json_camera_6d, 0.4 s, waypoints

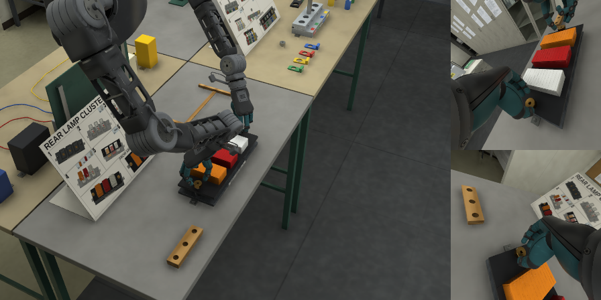R -90 94 1685, 0 73 68, -97 17 -18, 32, tips 15 23 124, 24 70 125, 6 70 126, -10 40 66. L 52 -87 1889, 0 75 67, -36 -62 70, 34, tips 15 -22 124, 23 -71 125, 7 -71 126, -10 -41 66. Base. Camera 1280, 0 -74 -67
{"right": {"position": [-0.090, 0.094, 1.685], "rotation": [0.250, 0.658, -0.711, -0.968, 0.169, -0.184], "gripper": 0.032, "thumb": [0.015, 0.023, 0.124], "index": [0.024, 0.070, 0.125], "middle": [0.006, 0.070, 0.126], "ring": [-0.010, 0.040, 0.066]}, "left": {"position": [0.052, -0.087, 1.889], "rotation": [-0.934, 0.240, -0.264, -0.357, -0.621, 0.698], "gripper": 0.034, "thumb": [0.015, -0.022, 0.124], "index": [0.023, -0.071, 0.125], "middle": [0.007, -0.071, 0.126], "ring": [-0.010, -0.041, 0.066]}, "base": [0.000, 0.000, 0.000]}

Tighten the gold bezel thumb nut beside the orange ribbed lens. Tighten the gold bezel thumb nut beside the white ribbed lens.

{"right": {"position": [-0.091, 0.100, 1.690], "rotation": [0.765, 0.434, -0.475, -0.644, 0.510, -0.571], "gripper": 0.032, "thumb": [0.014, 0.023, 0.124], "index": [0.024, 0.070, 0.125], "middle": [0.006, 0.070, 0.126], "ring": [-0.010, 0.040, 0.066]}, "left": {"position": [0.053, -0.082, 1.894], "rotation": [-0.649, 0.512, -0.563, -0.761, -0.433, 0.484], "gripper": 0.033, "thumb": [0.016, -0.023, 0.124], "index": [0.023, -0.071, 0.125], "middle": [0.007, -0.071, 0.126], "ring": [-0.010, -0.041, 0.066]}, "base": [0.000, 0.000, 0.000]}
